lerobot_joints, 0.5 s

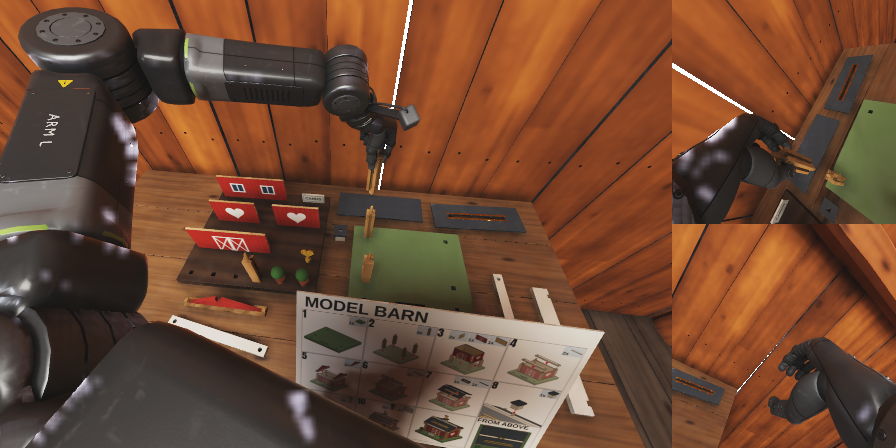R joints 76 93 -36 122 -93 60 -155, 409 -371 1290, 49 9 -86, 85 15 50, 40, tips 15 20 124, 21 74 125, 4 74 125, -12 75 122, -27 77 109. L joints 109 39 -107 103 73 -57 54, 527 121 1062, -1 1 -100, -96 29 1, 16, tips 14 -33 125, 22 -65 124, 3 -65 124, -10 -40 66, -21 -39 59. Torso joints 341. Base. Head 22 51. Camera 67 28 1426, 57 24 -79, 38 -93 -1
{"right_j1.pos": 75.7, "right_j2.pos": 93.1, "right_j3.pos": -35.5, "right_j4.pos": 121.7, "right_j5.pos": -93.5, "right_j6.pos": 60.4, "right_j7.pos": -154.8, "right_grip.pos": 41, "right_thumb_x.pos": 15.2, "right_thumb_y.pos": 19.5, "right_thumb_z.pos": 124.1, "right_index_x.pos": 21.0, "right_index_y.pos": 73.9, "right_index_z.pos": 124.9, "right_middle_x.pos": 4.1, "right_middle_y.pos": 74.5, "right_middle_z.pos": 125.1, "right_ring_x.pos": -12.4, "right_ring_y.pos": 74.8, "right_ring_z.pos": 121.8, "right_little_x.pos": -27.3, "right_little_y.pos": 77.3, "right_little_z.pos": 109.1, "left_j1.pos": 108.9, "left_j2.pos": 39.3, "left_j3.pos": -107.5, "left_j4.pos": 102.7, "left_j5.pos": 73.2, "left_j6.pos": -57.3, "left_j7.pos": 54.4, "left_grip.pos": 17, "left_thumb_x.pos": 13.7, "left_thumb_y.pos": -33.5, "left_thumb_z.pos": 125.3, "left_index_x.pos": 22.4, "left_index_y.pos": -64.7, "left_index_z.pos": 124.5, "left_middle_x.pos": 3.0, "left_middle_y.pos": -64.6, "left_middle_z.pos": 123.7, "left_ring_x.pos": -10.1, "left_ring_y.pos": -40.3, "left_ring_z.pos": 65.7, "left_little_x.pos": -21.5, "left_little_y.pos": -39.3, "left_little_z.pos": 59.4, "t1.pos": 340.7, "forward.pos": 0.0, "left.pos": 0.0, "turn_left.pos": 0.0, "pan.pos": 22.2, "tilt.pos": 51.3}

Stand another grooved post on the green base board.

{"right_j1.pos": 75.7, "right_j2.pos": 92.9, "right_j3.pos": -35.4, "right_j4.pos": 121.6, "right_j5.pos": -93.5, "right_j6.pos": 60.6, "right_j7.pos": -154.8, "right_grip.pos": 41, "right_thumb_x.pos": 15.2, "right_thumb_y.pos": 19.6, "right_thumb_z.pos": 124.1, "right_index_x.pos": 20.9, "right_index_y.pos": 73.3, "right_index_z.pos": 125.1, "right_middle_x.pos": 4.1, "right_middle_y.pos": 74.6, "right_middle_z.pos": 125.2, "right_ring_x.pos": -12.4, "right_ring_y.pos": 74.5, "right_ring_z.pos": 121.7, "right_little_x.pos": -27.3, "right_little_y.pos": 77.2, "right_little_z.pos": 109.1, "left_j1.pos": 98.7, "left_j2.pos": 24.5, "left_j3.pos": -103.7, "left_j4.pos": 85.7, "left_j5.pos": 87.7, "left_j6.pos": -45.2, "left_j7.pos": 17.8, "left_grip.pos": 1, "left_thumb_x.pos": 13.3, "left_thumb_y.pos": -50.3, "left_thumb_z.pos": 120.2, "left_index_x.pos": 22.0, "left_index_y.pos": -58.6, "left_index_z.pos": 123.2, "left_middle_x.pos": 3.7, "left_middle_y.pos": -56.4, "left_middle_z.pos": 120.4, "left_ring_x.pos": -10.1, "left_ring_y.pos": -40.3, "left_ring_z.pos": 65.8, "left_little_x.pos": -20.9, "left_little_y.pos": -39.5, "left_little_z.pos": 59.2, "t1.pos": 340.2, "forward.pos": 0.0, "left.pos": 0.0, "turn_left.pos": 0.0, "pan.pos": 22.2, "tilt.pos": 51.2}
